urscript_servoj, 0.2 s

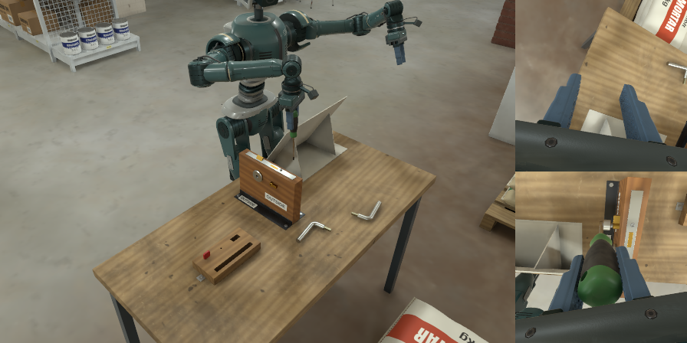R joints 113 56 -100 95 -77 94 22, 480 -297 377, 5 4 -100, 29 -96 -2, 33. L joints 88 57 -59 94 -100 97 48, 537 323 436, 41 -7 -91, 21 -96 17, 43. Torso joints 497. Base. Camera 1282 -1297 1131, -56 57 -60, 72 70 0
servoj([1.9665, 0.9797, -1.7531, 1.6594, -1.3408, 1.6374, 0.3761]) # right
rq_move(179) # right
servoj([1.5351, 0.9966, -1.0223, 1.6479, -1.7424, 1.7002, 0.8400]) # left
rq_move(155) # left
set_torso([0.497])
set_base([0.000, 0.000, 0.0000])

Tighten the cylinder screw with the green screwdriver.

servoj([1.9778, 1.0204, -1.7560, 1.5952, -1.3588, 1.7096, 0.2918]) # right
rq_move(254) # right
servoj([1.5419, 1.0792, -1.0091, 1.6790, -1.8073, 1.6343, 0.6163]) # left
set_base([0.000, 0.000, -0.0001])
